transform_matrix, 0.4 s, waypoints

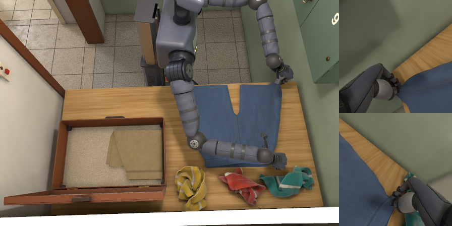R 591 -497 49, 0 0 -100, 99 16 0, 0, tips 15 38 125, 22 52 126, 7 54 127, -12 47 122, -27 48 110. L 620 -58 80, 0 0 -100, -99 -13 0, 0, tips 15 -39 125, 22 -53 126, 4 -50 125, -12 -47 122, -28 -49 109. Base. Camera 131 -814 1402, -7 35 -94, 99 14 -2
right matrix: -0.160 0.987 -0.002 0.591 0.987 0.160 0.002 -0.497 0.003 -0.001 -1.000 0.049; gripper: 0.000; thumb: 0.015 0.038 0.125; index: 0.022 0.052 0.126; middle: 0.007 0.054 0.127; ring: -0.012 0.047 0.122; little: -0.027 0.048 0.110
left matrix: 0.128 -0.992 0.003 0.620 -0.992 -0.128 0.004 -0.058 -0.004 -0.003 -1.000 0.080; gripper: 0.000; thumb: 0.015 -0.039 0.125; index: 0.022 -0.053 0.126; middle: 0.004 -0.050 0.125; ring: -0.012 -0.047 0.122; little: -0.028 -0.049 0.109
base: 0.000 0.000 0.000

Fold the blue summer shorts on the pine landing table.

right matrix: -0.160 0.987 0.005 0.582 0.987 0.160 0.001 -0.504 0.000 0.005 -1.000 0.069; thumb: 0.022 0.084 0.097; index: 0.018 0.024 0.111; middle: 0.005 0.039 0.118; little: -0.027 0.048 0.109
left matrix: 0.128 -0.992 0.001 0.602 -0.992 -0.128 0.004 -0.071 -0.004 -0.001 -1.000 0.130; thumb: 0.022 -0.084 0.097; index: 0.018 -0.024 0.111; middle: 0.005 -0.037 0.118; ring: -0.012 -0.048 0.122
